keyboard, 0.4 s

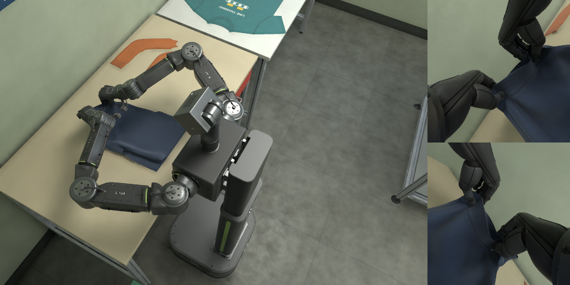R -440 1204 928, -33 93 17, -93 -35 12, 0, tips 13 30 104, 19 43 106, 1 43 106, -11 39 103, -23 39 92. L -490 1203 835, -32 93 17, 63 35 -70, 0, tips 19 -47 99, 16 -67 108, 5 -46 106, -11 -59 102, -23 -61 92. Base. Camera 2158, 4 86 52, 100 -5 0

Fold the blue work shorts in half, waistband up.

R> d2 r2 s1 x1 L> d2 r2 s1 B -87 -2 -0.1
